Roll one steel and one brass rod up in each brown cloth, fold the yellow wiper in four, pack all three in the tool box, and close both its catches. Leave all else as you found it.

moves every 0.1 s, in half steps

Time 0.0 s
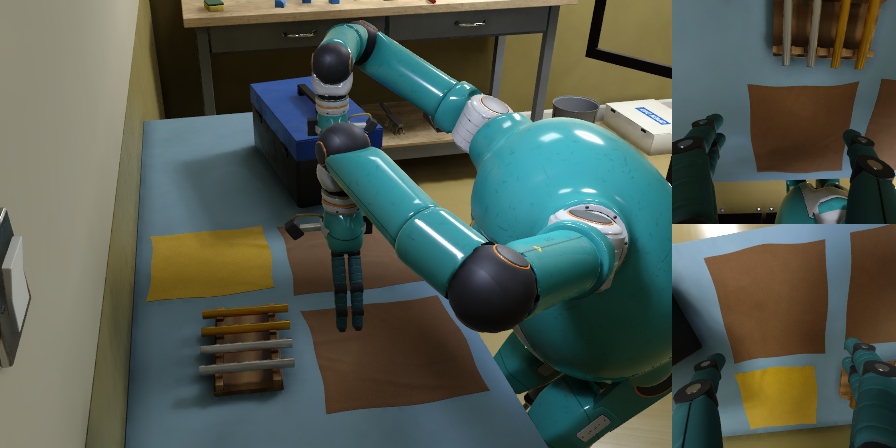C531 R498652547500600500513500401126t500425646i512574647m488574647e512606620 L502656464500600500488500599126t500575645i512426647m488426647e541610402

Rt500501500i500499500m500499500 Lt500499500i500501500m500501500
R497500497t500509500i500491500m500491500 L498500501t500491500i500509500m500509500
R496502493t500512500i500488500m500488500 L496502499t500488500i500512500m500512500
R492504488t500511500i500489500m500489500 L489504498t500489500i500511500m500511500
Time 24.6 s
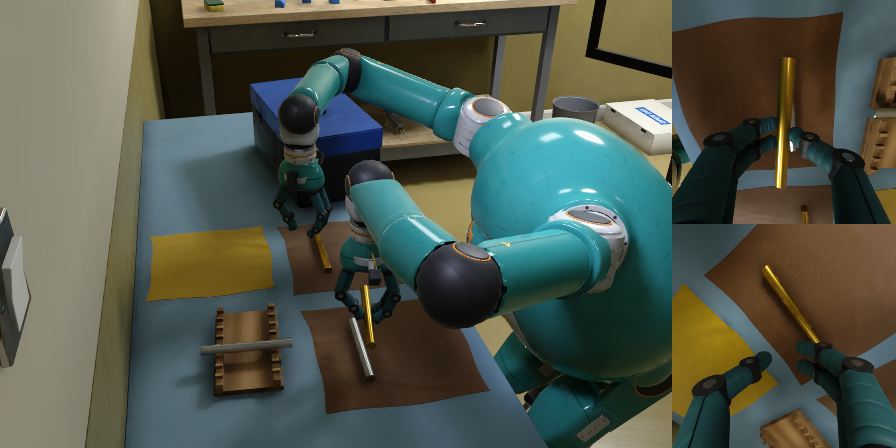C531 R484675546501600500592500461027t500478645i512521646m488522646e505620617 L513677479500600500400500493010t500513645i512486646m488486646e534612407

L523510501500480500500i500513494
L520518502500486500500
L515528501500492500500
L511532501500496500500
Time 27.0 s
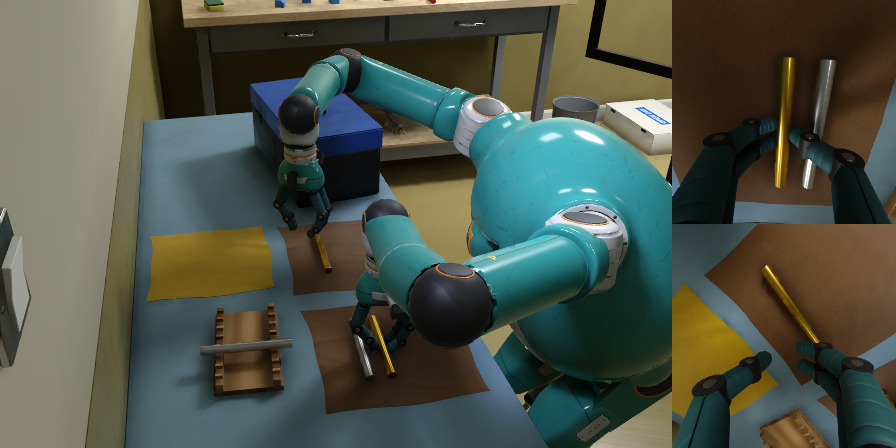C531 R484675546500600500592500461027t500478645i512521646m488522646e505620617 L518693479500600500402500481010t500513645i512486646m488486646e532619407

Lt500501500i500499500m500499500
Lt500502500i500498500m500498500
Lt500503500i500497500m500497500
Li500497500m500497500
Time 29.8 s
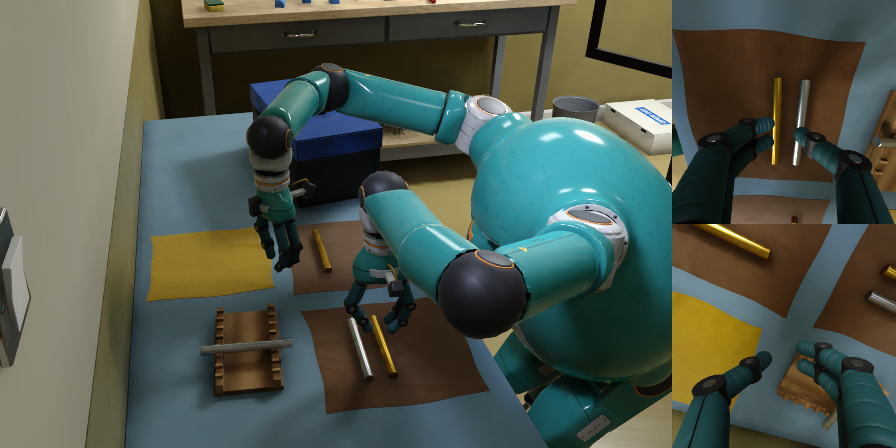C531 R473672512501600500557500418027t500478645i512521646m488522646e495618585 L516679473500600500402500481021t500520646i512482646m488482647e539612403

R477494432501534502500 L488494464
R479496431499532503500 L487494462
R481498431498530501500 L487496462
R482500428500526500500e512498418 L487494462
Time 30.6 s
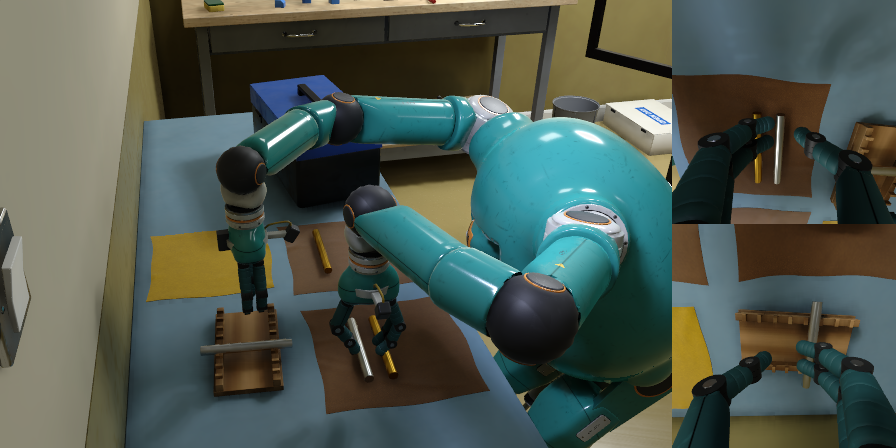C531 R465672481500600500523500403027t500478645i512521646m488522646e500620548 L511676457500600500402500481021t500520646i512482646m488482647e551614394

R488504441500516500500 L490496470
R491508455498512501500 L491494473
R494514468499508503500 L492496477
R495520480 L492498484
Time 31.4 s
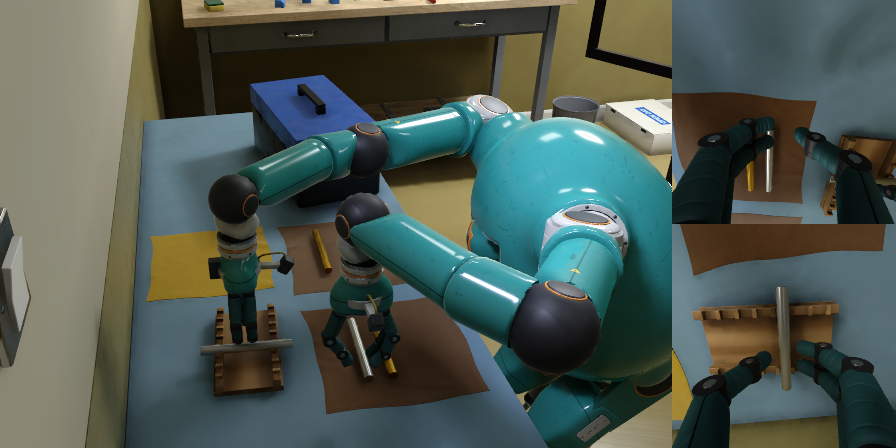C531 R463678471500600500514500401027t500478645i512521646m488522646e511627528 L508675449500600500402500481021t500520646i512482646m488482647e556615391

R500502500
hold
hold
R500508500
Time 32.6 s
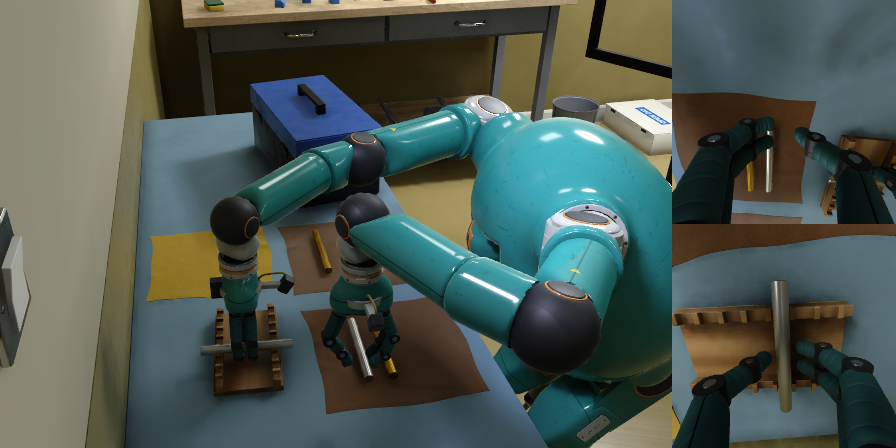C531 R462687471500600500514500401027t500478645i512521646m488522646e510631528 L508675449500600500402500481021t500520646i512482646m488482647e556615391

hold
hold
Rt500505500i500496500m500495500
hold
Rt500505500i500496500
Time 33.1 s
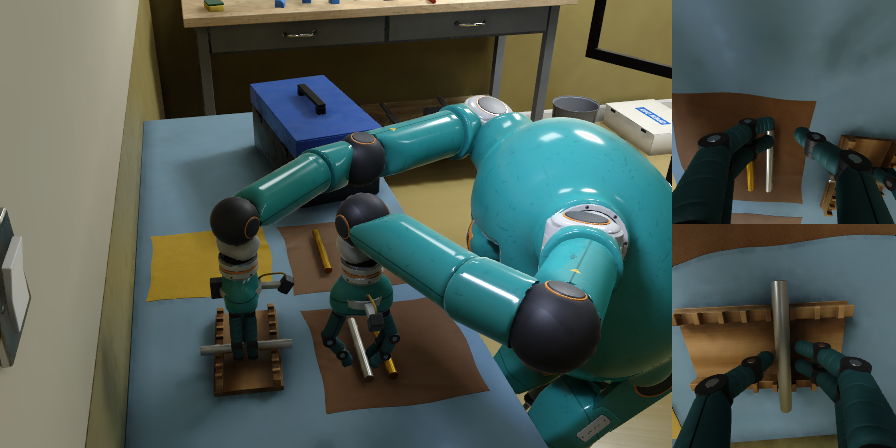C531 R462687471500600500514500401021t500481645i512519646m488519646e510631528 L508675449500600500402500481021t500520646i512482646m488482647e556615391

Rt500505500i500496500m500495500
Rt500505500i500496500m500496500
Rt500501500i500496500m500495500
Rt500499500i500495500m500498500
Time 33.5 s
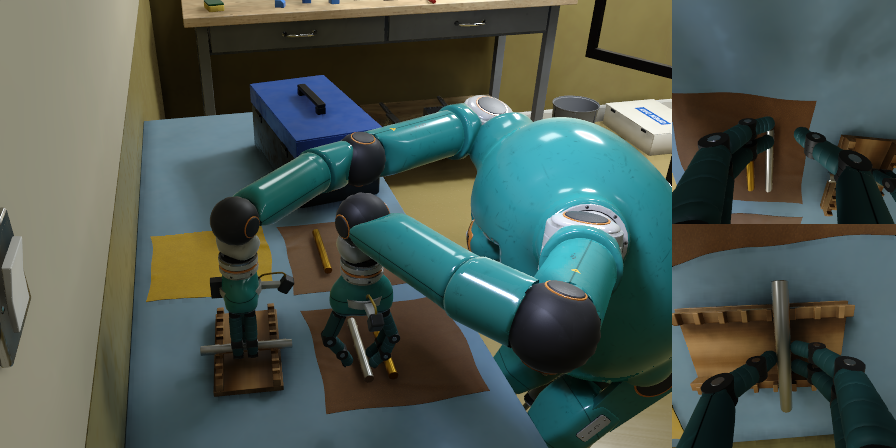C531 R462687471500600500514500401014t500483646i512514647m488514647e510631529 L508675449500600500402500481021t500520646i512482646m488482647e556615391

Rt500504498i500499499m500498499
Rt500511496i500495498m500494498
Rt500517493i500491496m500490496
Rt500518492i500489495m500488495
hold
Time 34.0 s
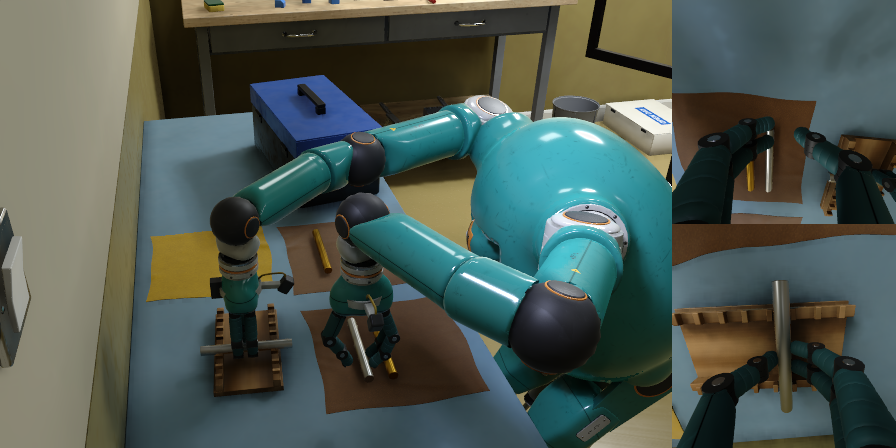C531 R462687471500600500514500401011t500486645i512514646m488514646e510631529 L508675449500600500402500481021t500520646i512482646m488482647e556615391

Rt500516493
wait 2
R500494500
R500488500
R500478500
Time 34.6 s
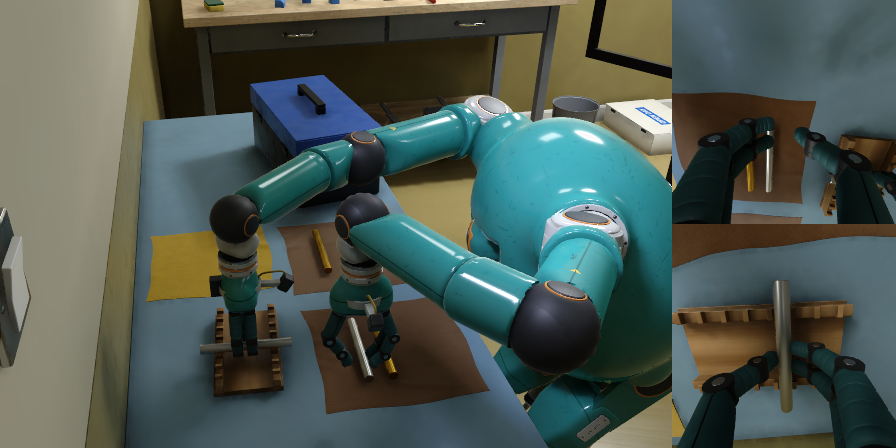C531 R462686471500600500514500401011t500486645i512514646m488514646e510631528 L508675449500600500402500481021t500520646i512482646m488482647e556615391

R502472499
R502464499
R501460502
R501460510500496500500
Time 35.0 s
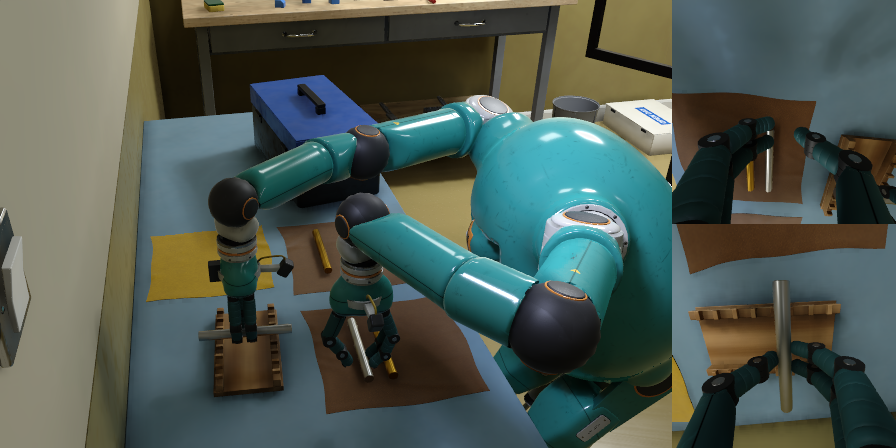C531 R463678471500600500514500401011t500486645i512514646m488514646e511627527 L508675449500600500402500481021t500520646i512482646m488482647e556615391

R505466520500492500500
R507478538500488500500e455470574 Le500500500
R513488551499484498500e451474591
R515494563499478498500e455480598
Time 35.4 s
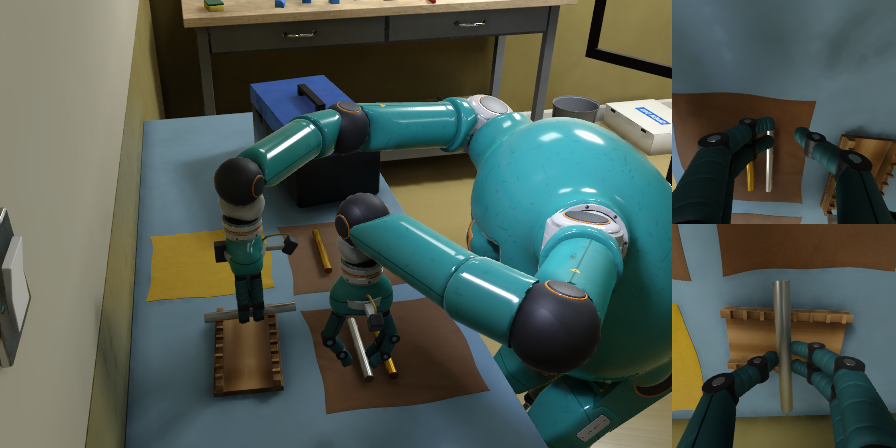C531 R465674479500600500525500403011t500486645i512514646m488514646e503622541 L508675449500600500402500481021t500520646i512482646m488482647e556614391

R518494572499474498500e462482600
R520496578500474500500 Le502498499
R520492578500472500500
R520494578501472497500
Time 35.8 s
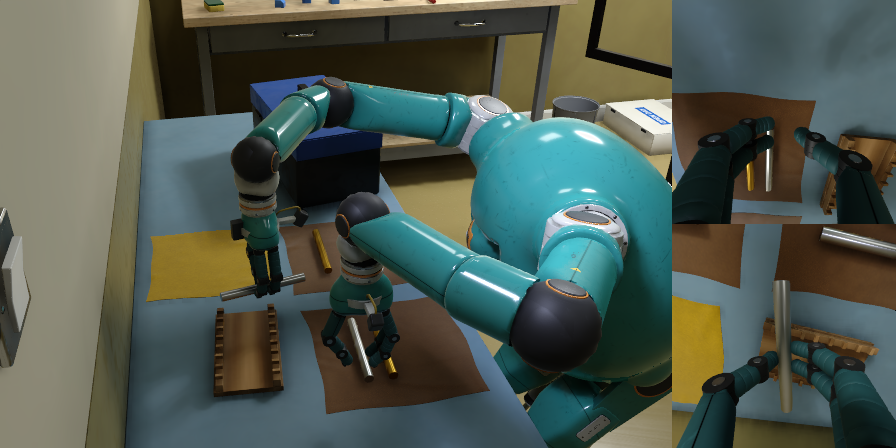C531 R469673496499600500544500410011t500486645i512514646m488514646e496618563 L508675449500600500402500481021t500520646i512482646m488482647e556614391

R520498578501472497500
R519496574500472500500
R519496569500472500500
R523496562501470497500
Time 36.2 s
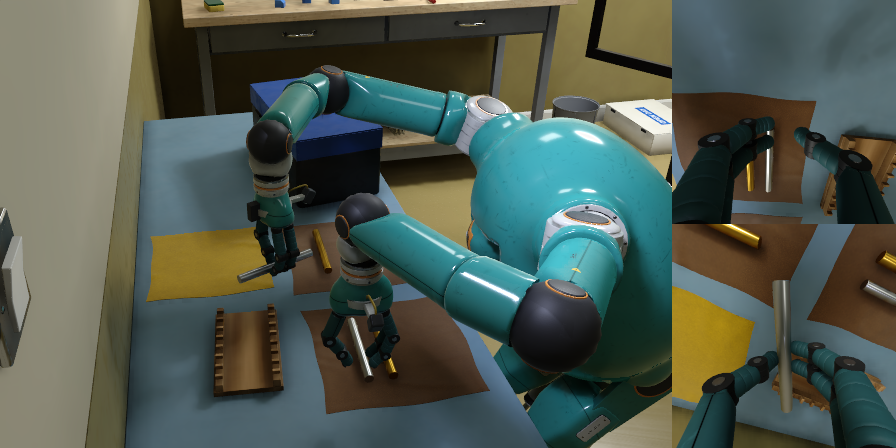C531 R473673512499600499562500421011t500486645i512514646m488514646e495618581 L508675449500600500402500481021t500520646i512482646m488482647e556614391

R526500550501470497500
R527504542502468499500
R528504539500468500500
R529504541500468500500
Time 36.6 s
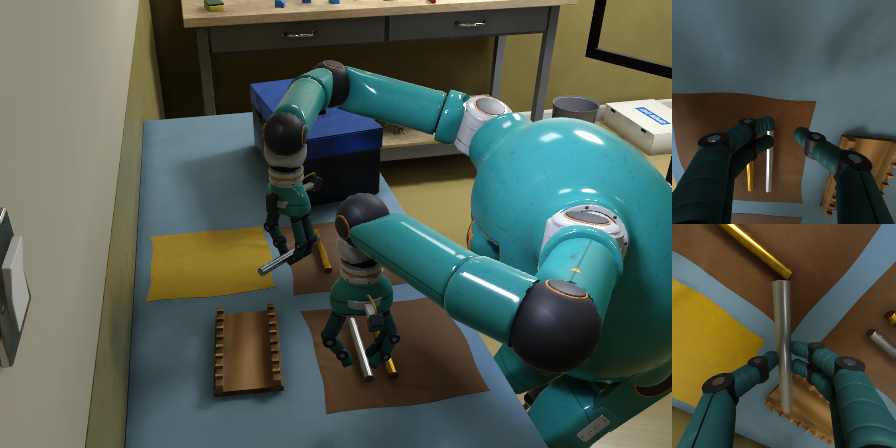C531 R478674520499600500577500436011t500486645i512514646m488514646e496619592 L508675449500600500402500481021t500520646i512482646m488482647e556614391

R527502542500468500500t500515494i500488496m500487495e510498541
R526502540501468497500e511496539
R528504539501468497500e512500542
R528504539500468500500e514500542
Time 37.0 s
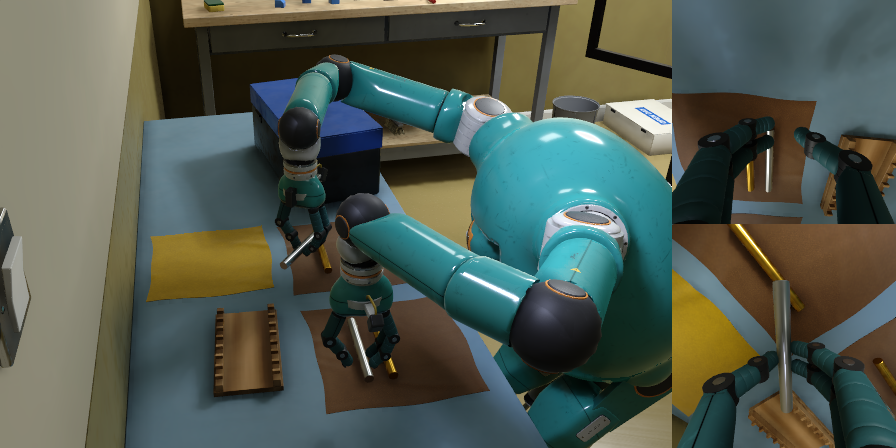C531 R484675529500600500590500456011t500486645i512514646m488514646e499619602 L508675449500600500402500481021t500520646i512482646m488482647e556614391

R526502540500468500500
R527502542502468499500
R527504542500468500500
R528504539500468500500
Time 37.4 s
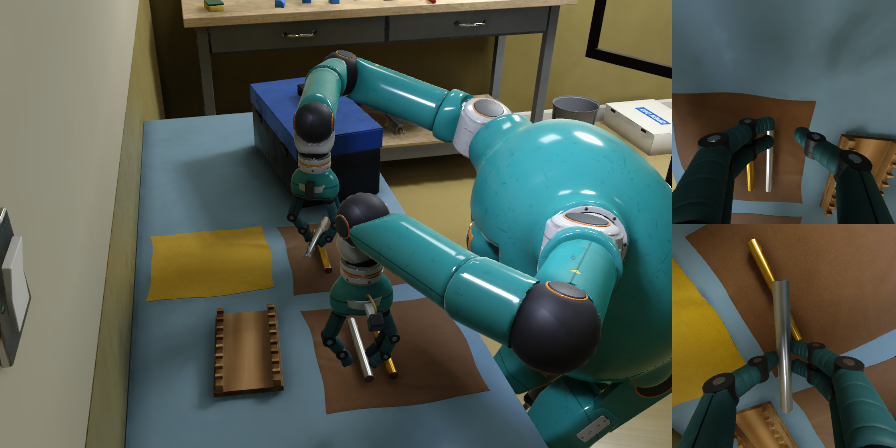C531 R491676539499600500598501481011t500486645i512514646m488514646e502620611 L508675449500600500402500481021t500520646i512482646m488482647e556615391

R528504539500470500500
R526504538501470497500
R523502537501472497500
R522502533500474500500
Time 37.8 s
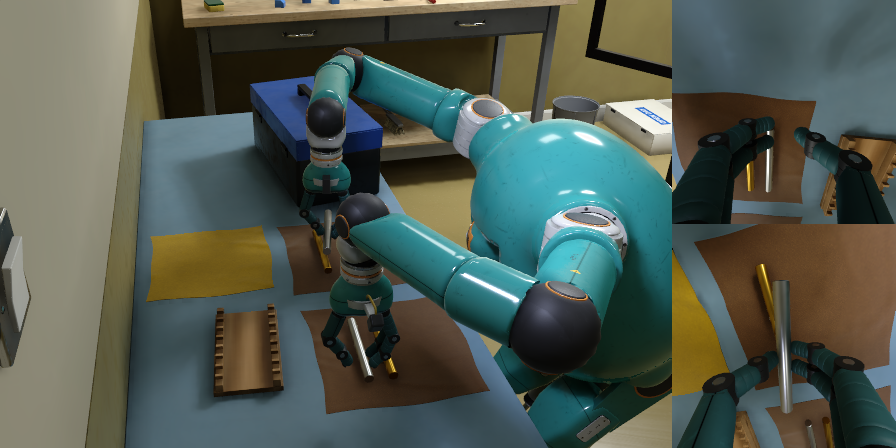C531 R496677546500600500600500501011t500486645i512514646m488514646e506621619 L508675449500600500402500481021t500520646i512482646m488482647e556615391

R521502531500476500500
R520506527502478499500
R517510524502482499500
R513516519500488500500
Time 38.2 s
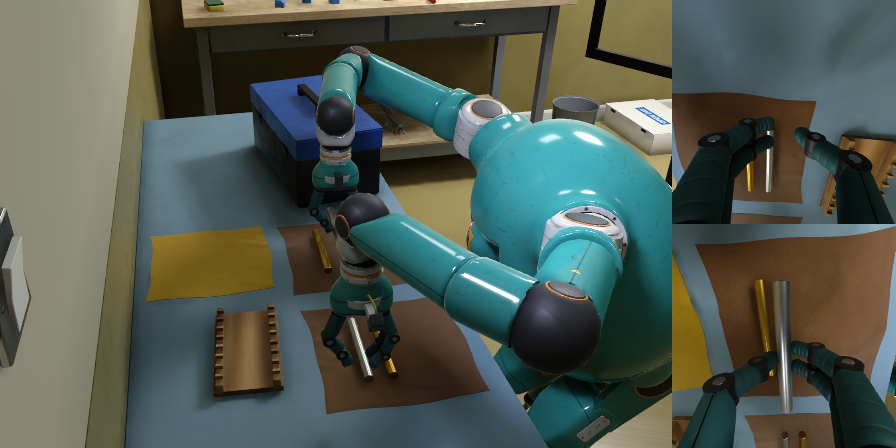C531 R500679552500600500598500518011t500486645i512514646m488514646e510621625 L508675449500600500402500481021t500520646i512482646m488482647e556615391

R509522514e510504518
R506526513500498500500e508504512
R505526509e504508507
R504526507e503512508
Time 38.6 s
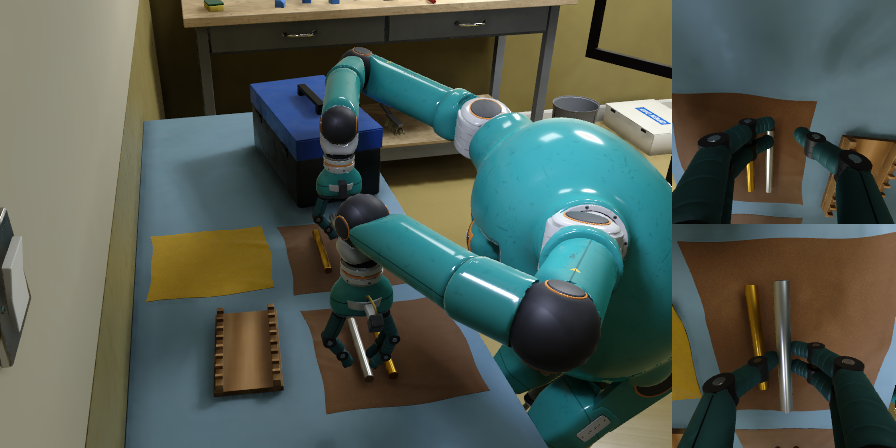C531 R502685555500600500598500520011t500486645i512514646m488514646e512623628 L508675449500600500402500481021t500520646i512482646m488482647e556614391

R504518505e504504505
R504514505
R501508504
hold
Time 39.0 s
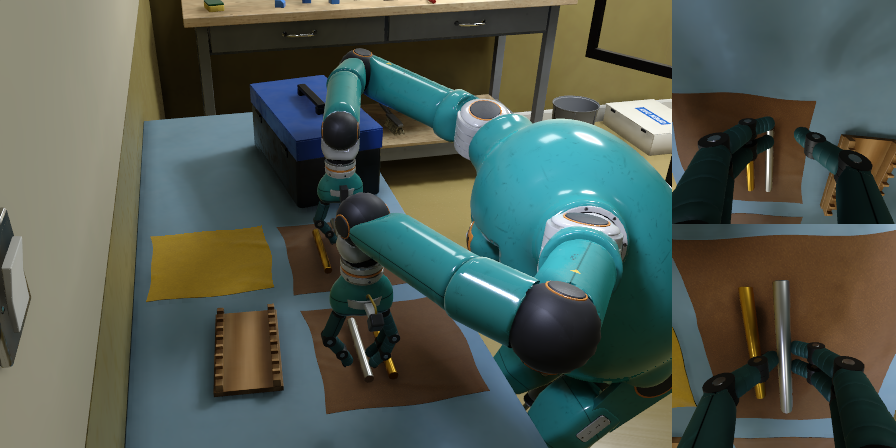C531 R502687555500600500598500520011t500486645i512514646m488514646e512624629 L508675449500600500402500481021t500520646i512482646m488482647e556615391

R500502500
hold
hold
R500502500
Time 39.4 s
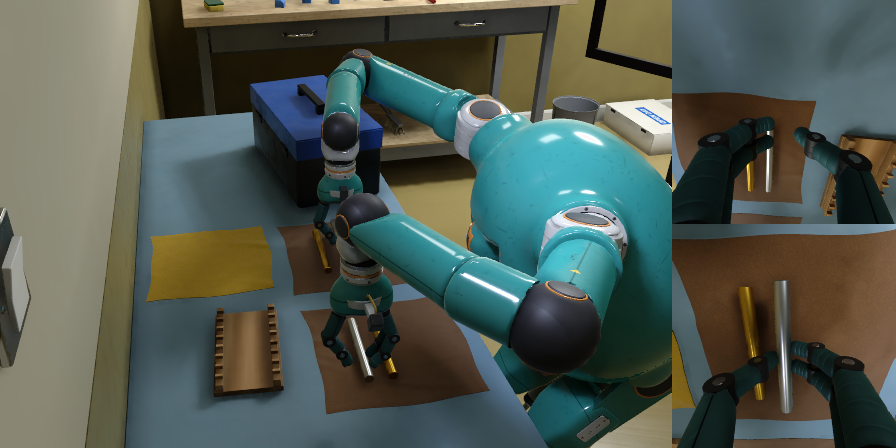C531 R502688555500600500598500520011t500486645i512514646m488514646e512624629 L508675449500600500402500481021t500520646i512482646m488482647e556615391

R500506500
R502510499
R502512499
R500514500
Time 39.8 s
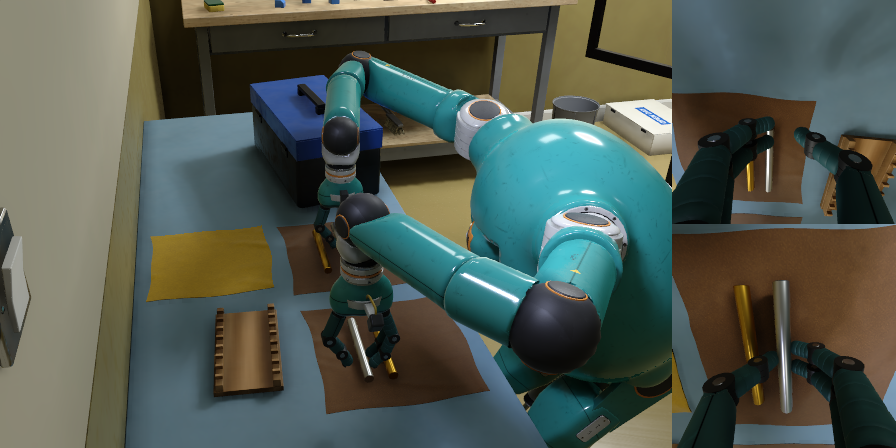C531 R502690555500600500598500520011t500486645i512514646m488514646e512625629 L508675449500600500402500481021t500520646i512482646m488482647e556615391

R500514500
R500510500t500514494i500487495
R500506500
hold
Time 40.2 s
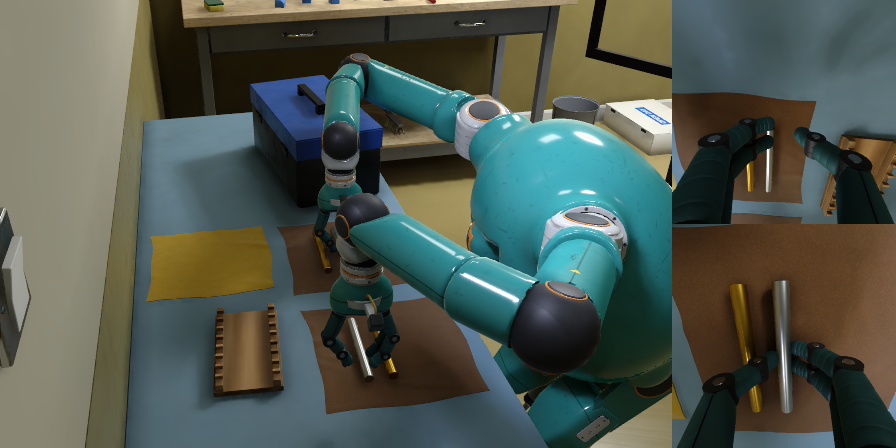C531 R502693555500600500598500520011t500486645i512514646m488514646e512626629 L508675449500600500402500481021t500520646i512482646m488482647e556615391

R500500500
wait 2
R500500500t500507497i500494497m500493497
Rt500499500i500499500m500499500
Rt500498500i500502500m500502500
Rt500498500i500503500m500503500
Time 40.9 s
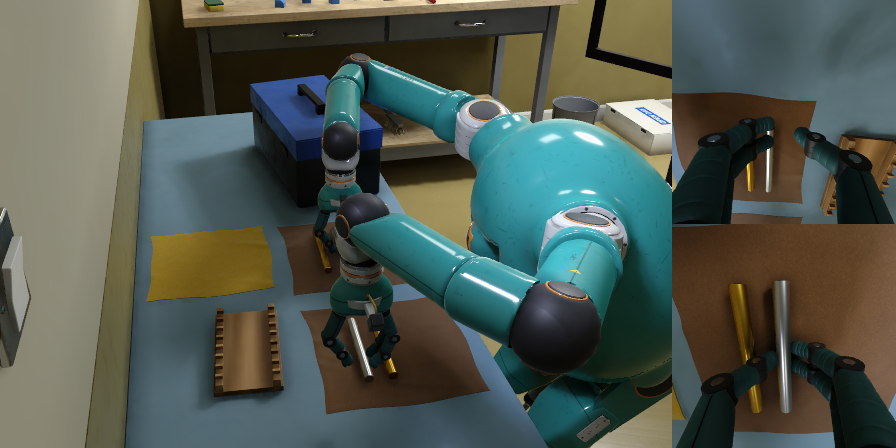C531 R502693555500600500598500520013t500485646i512515647m488514647e512627629 L508675449500600500402500481021t500520646i512482646m488482647e556615391

Rt500497500i500504500m500504500
hold
Rt500497500i500501500
hold
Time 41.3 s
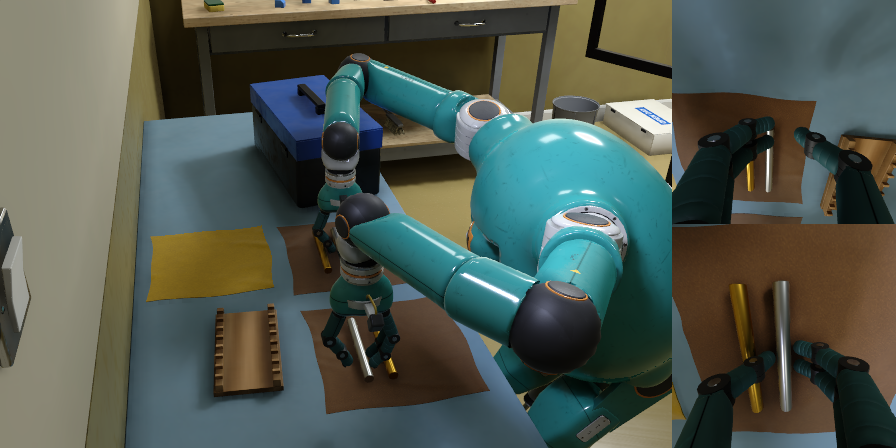C531 R502693555500600500598500520020t500481646i512518647m488518647e512627629 L508675449500600500402500481021t500520646i512482646m488482647e556615391

hold
hold
R500492500
R500480500
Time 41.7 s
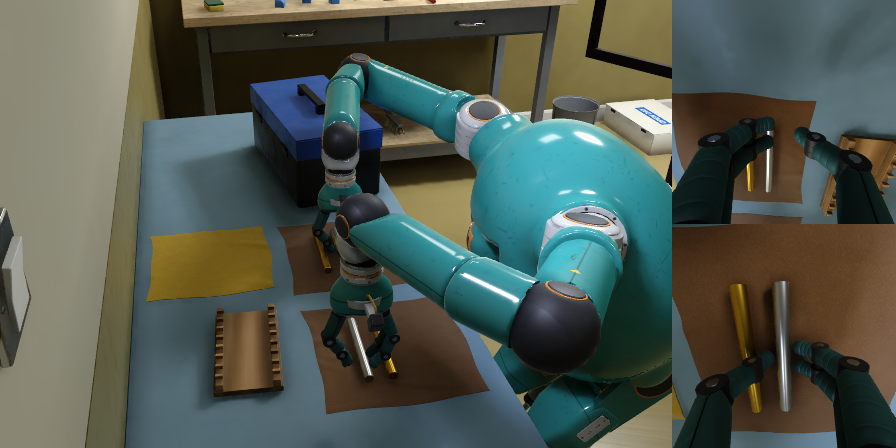C531 R502693555500600500598500520021t500480646i512518647m488518647e512626629 L508675449500600500402500481021t500520646i512482646m488482647e556615391

R500464500
R499452498
R496450489
R494456477
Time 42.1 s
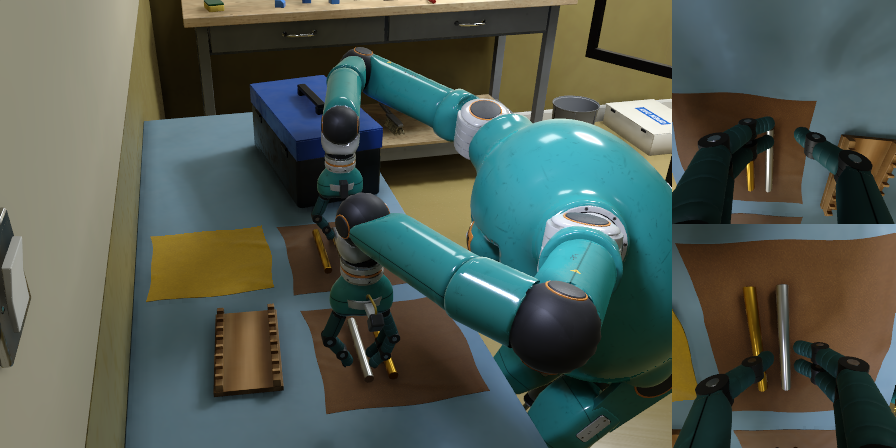C531 R502684555500600500598500520021t500480646i512518647m488518647e512623628 L508675449500600500402500481021t500520646i512482646m488482647e556615391

R492470458
R490482444
R487488437e463490441
R487488437
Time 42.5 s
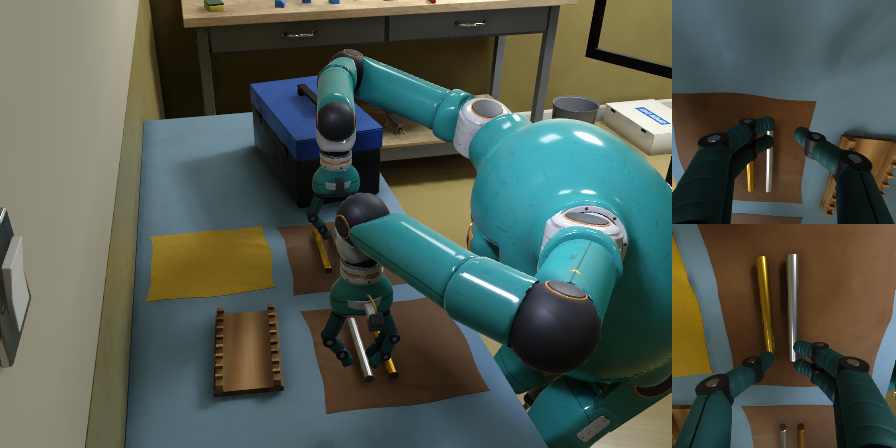C531 R500678544500600500598500520021t500480646i512518647m488518647e505621618 L508675449500600500402500481021t500520646i512482646m488482647e556614391

R488490439
R488492441
R490492451
R491492461
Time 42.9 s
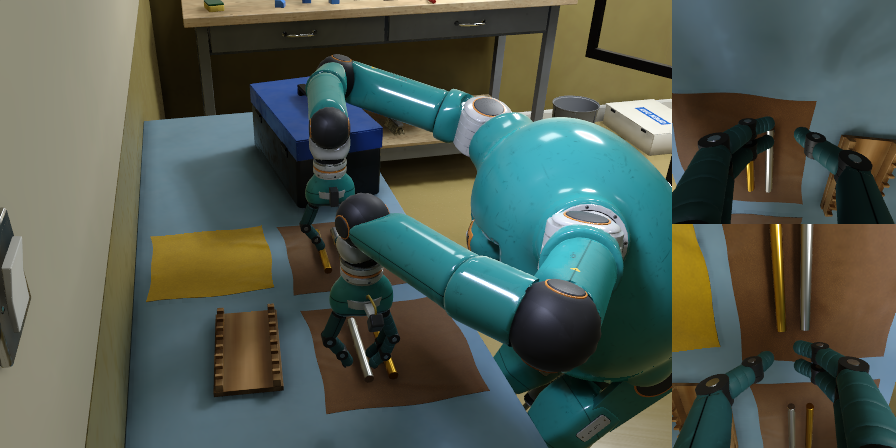C531 R497676531500600500598500520021t500480646i512518647m488518647e500620606 L508675449500600500402500481021t500520646i512482646m488482647e556614391

R493494473
R496496482
hold
R499500498
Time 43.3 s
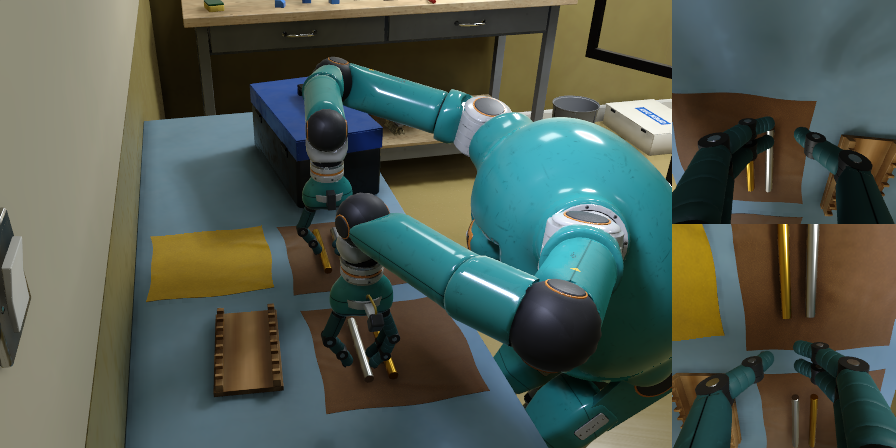C531 R496675527500600500598500520021t500480646i512518647m488518647e498620602 L508675449500600500402500481021t500520646i512482646m488482647e556614391

hold
hold
B498502501
B490507503
B480515506
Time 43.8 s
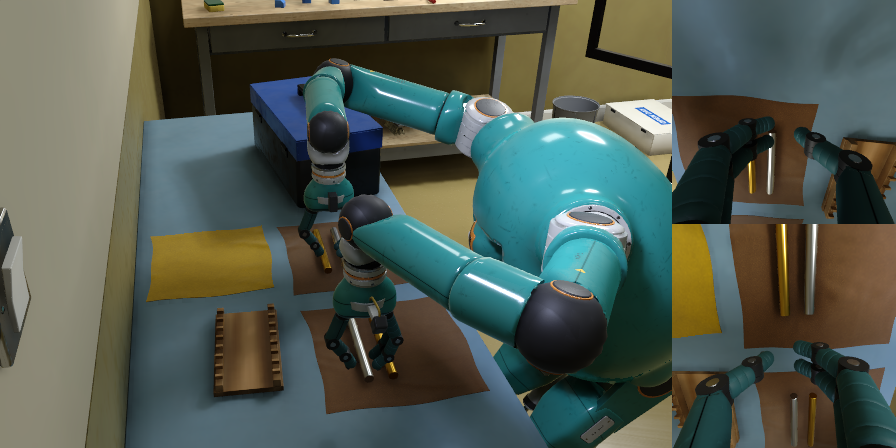C531 R498676525500600500598500520021t500480646i512518647m488518647e500620600 L510675448500600500402500481021t500520646i512482646m488482647e558614390

B471523509
B464528511
B460531512
R502500499 B459531512
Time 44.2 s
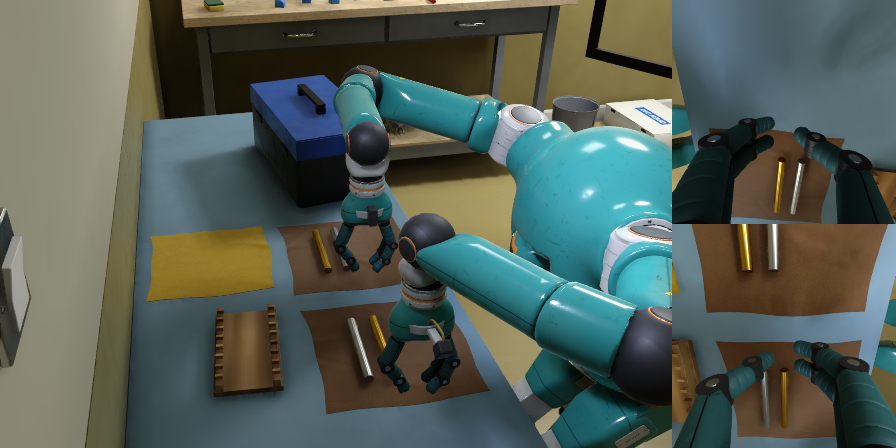C531 R516675512500600500597500524021t500480646i512518647m488518647e513620588 L531675434500600500403500477021t500520646i512482646m488482647e578614380

B462529511
B468525510
B476518507
B486511504
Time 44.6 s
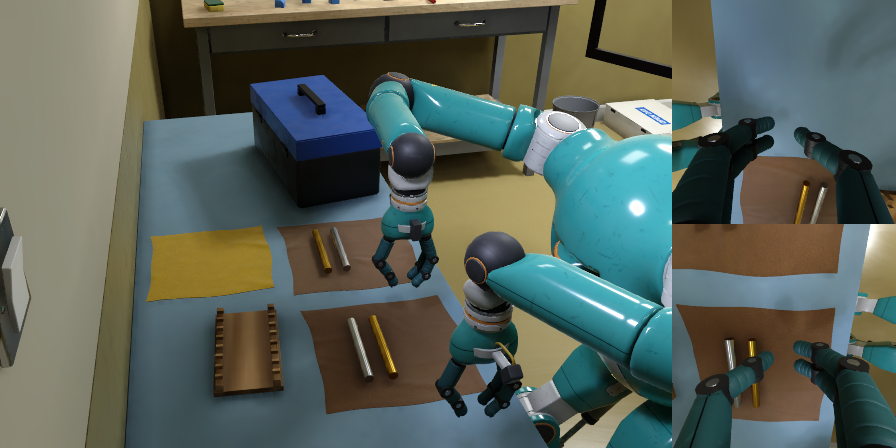C531 R531675501500600500597500526021t500480646i512518647m488518647e527620576 L548675424500600500403500475021t500520646i512482646m488482647e597614370

hold
hold
hold
hold
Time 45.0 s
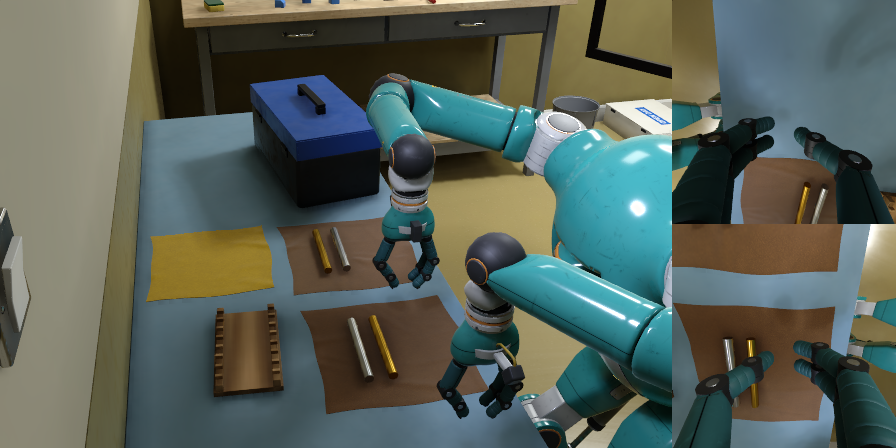C531 R530675501500600500597500526021t500480646i512518647m488518647e528620575 L547675424500600500403500475021t500520646i512482646m488482647e599614369

hold
hold
hold
E501500
E514501
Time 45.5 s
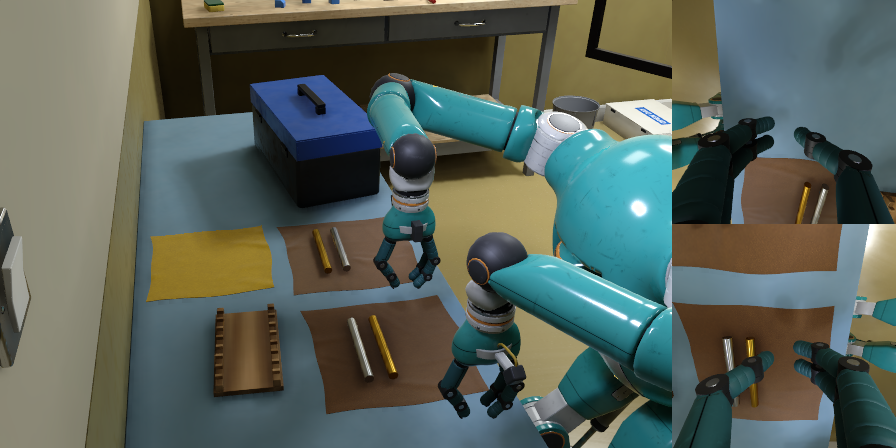C531 R531675501500600500597500526021t500480646i512518647m488518647e528620575 L548675424500600500403500475021t500520646i512482646m488482647e599614369

E541503
E571505
E589506
E586506
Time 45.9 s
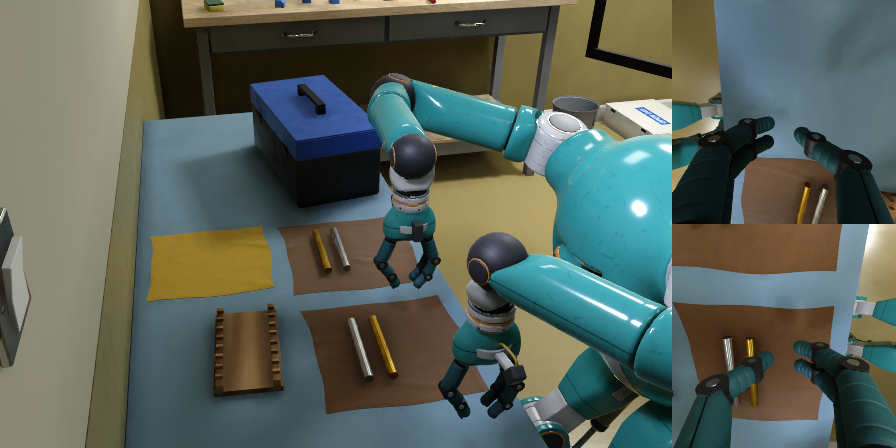C531 R531675501500600500597500526021t500480646i512518647m488518647e528620575 L548675424500600500403500475021t500520646i512482646m488482647e599614369

E561504
hold
hold
hold
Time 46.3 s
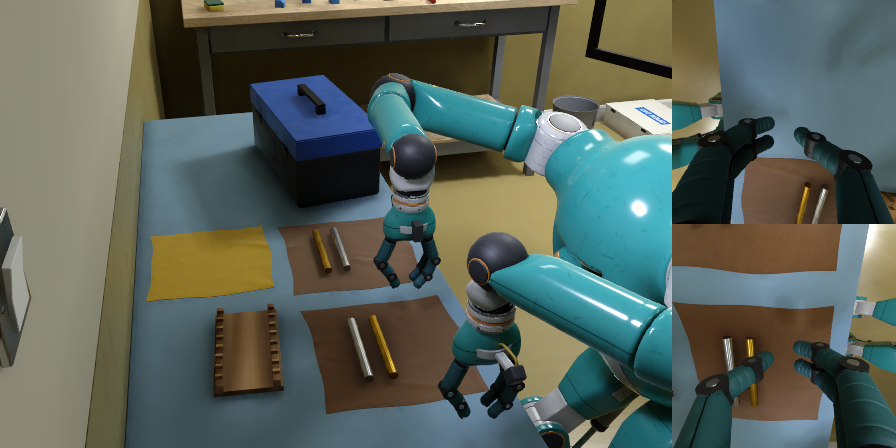C531 R531675501500600500597500526021t500480646i512518647m488518647e528620575 L548675424500600500403500475021t500520646i512482646m488482647e599614369

hold
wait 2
R496500499t500498500i500502500m500502500 L495500503t500502499i500498500m500498500
R490500498t500493500i500507500m500507500 L488500508t500507499i500493500m500493500
R480500498500502500500 L477500514
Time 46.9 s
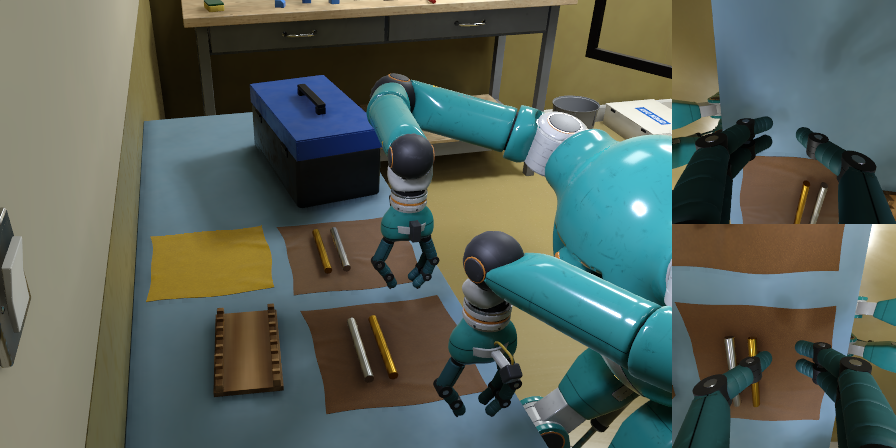C531 R529675500500600500597500526028t500477646i512522647m488522647e528620575 L546675425500600500403500475028t500524645i512478646m488478647e598614370

R474502497 L470502521500502500500t500505500
R466502496500502500500 L461502525
R460502494 L454500530500502500500
R456500496500502498500 L449500533
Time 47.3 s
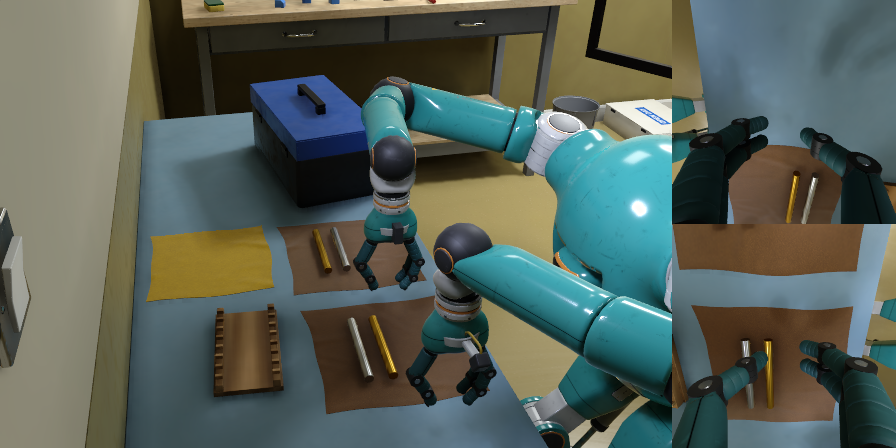C531 R522675499500600500597500525035t500473646i512525647m488525647e527622574 L537675431500600500403500476035t500527645i512475646m488475647e588615374

R452502495500504498500 L446502537500502500500
R452502493 L444502536500502500500
R452502493500502500500 L444502536500502500500
R452500495500502500500 L444502536500504500500
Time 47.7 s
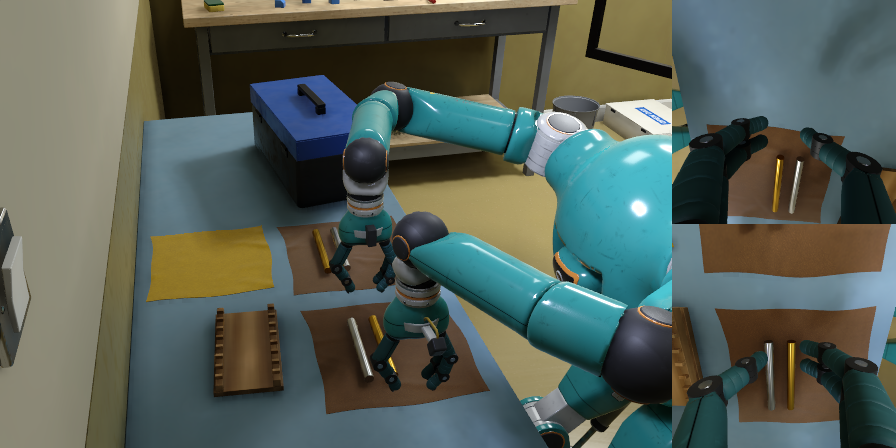C531 R511676498502600500597498523035t500473646i512525647m488525647e526623571 L525676439501600500403501478035t500527645i512475646m488475647e576616382

R454502495500504500500e497498483 L446500537e455498542
R454502493e497496483 L446500537502502500500e457498545
R454502493500502502500 L444500536502502500500
R456504494500502502500 L445504534500502500500
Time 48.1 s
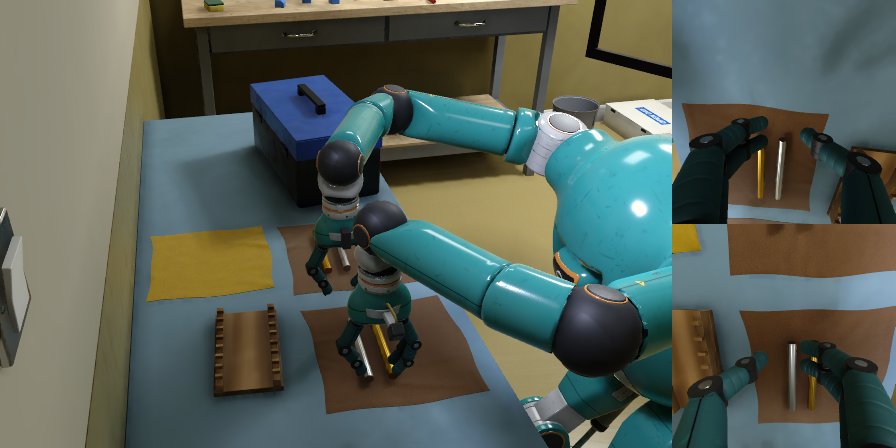C531 R501676497502600500598498521035t500473646i512525647m488525647e526623567 L513676446502600500402502480035t500527645i512475646m488475647e566616392

R458512496500504500500 L447506535500502500500
R466520496 L454512530
R474526497 L461520523
R482528497 L469528514
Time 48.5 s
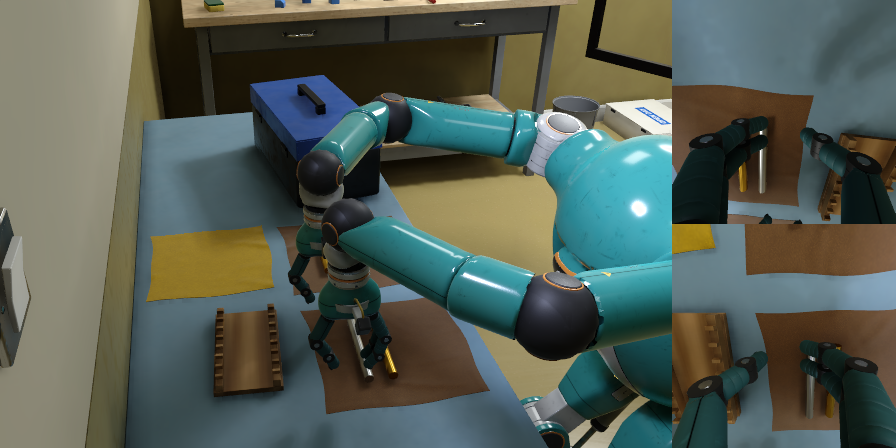C531 R495681496502600500598498519035t500473646i512525647m488525647e525626563 L504680452502600500402502480035t500527645i512475646m488475647e559619401

R486528497 L476532510
R488524500 L482530507
R490518500 L487524504
R494512499 L491518502
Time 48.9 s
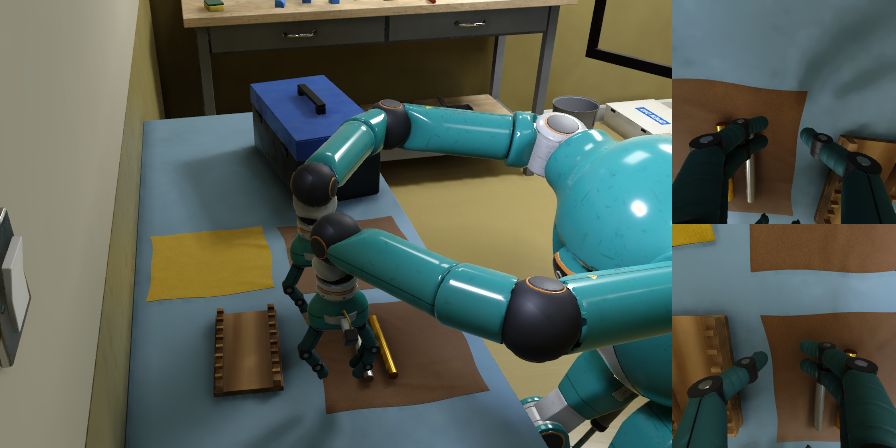C531 R492685496502600500598498519035t500473646i512525647m488525647e524629562 L501685453502600500402502480035t500527645i512475646m488475647e556622404

R496508497 L493512503
R498504500
R500502500
hold
hold
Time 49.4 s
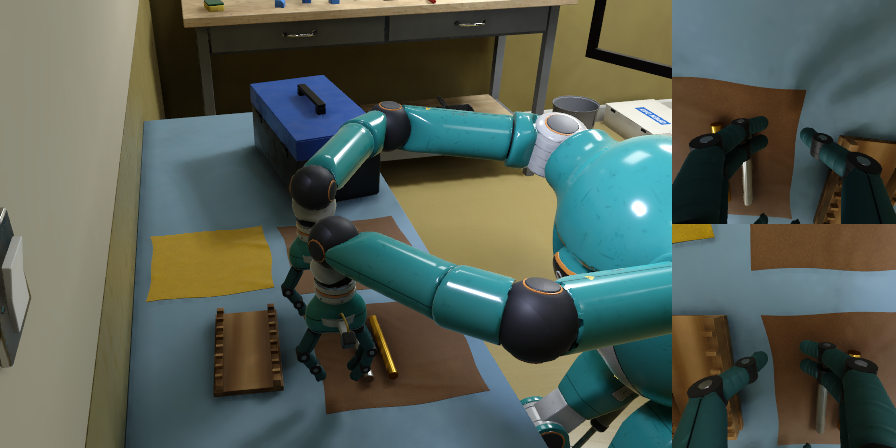C531 R492686495502600500598498519035t500473646i512525647m488525647e524630562 L500687454502600500402502480035t500527645i512475646m488475647e556623405

R500504500 L500504500
R500508500 L500508500
R500512500 L500514500500502500500
R500516500 L500516500
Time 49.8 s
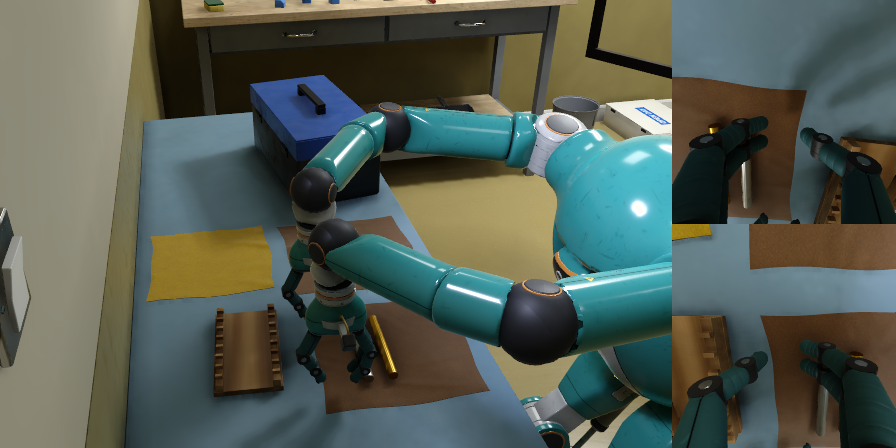C531 R492688495502600500598498519035t500473646i512525647m488525647e524630562 L500688454502600500402502481035t500527645i512475646m488475647e556624405

R502518500 L500518500
R502518500 L500518500
R500518500 L500518500
R500516500 L500516500
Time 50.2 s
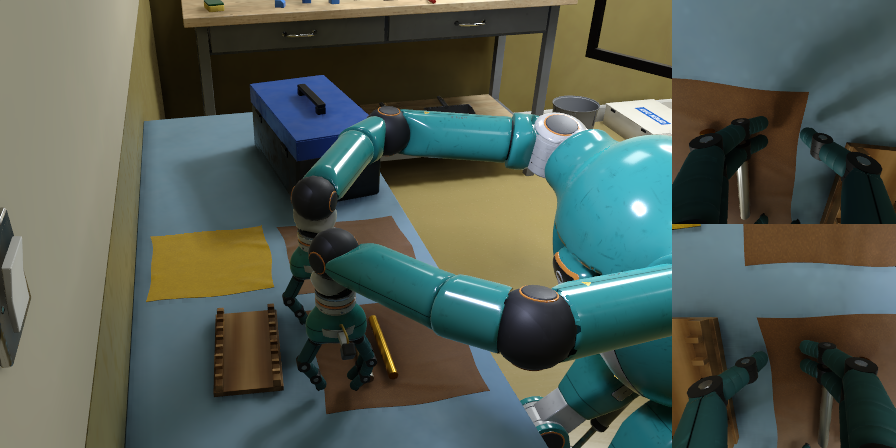C531 R492691495502600500598498519035t500473646i512525647m488525647e524633562 L500692454502600500402502481035t500527645i512475646m488475647e555626405

R500512500e500498500 L500512500
R500508500 L500508500
hold
hold
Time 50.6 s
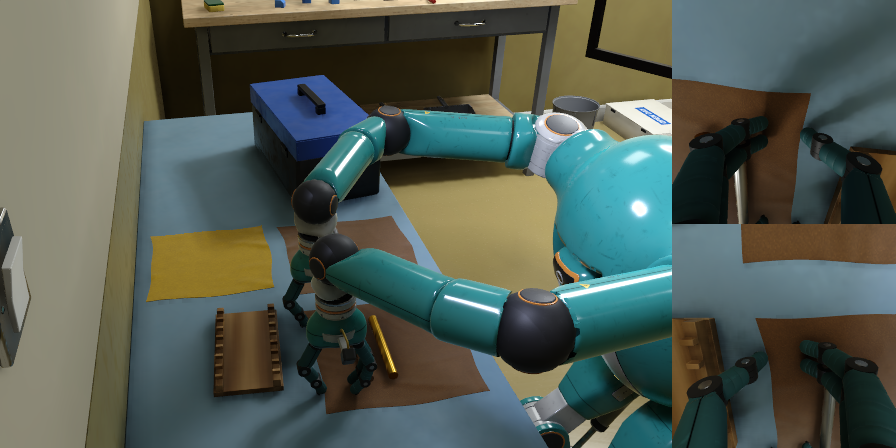C531 R492693495501600500598499519035t500474645i512525647m488525647e524632562 L500694454502600500402502481035t500527645i512475646m488475647e555627405

hold
hold
L500502500
R500504500 L500504500
hold
Ri500501500
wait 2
R502504500t500505500i500495500m500495500 L500502500t500496500i500504500m500505500
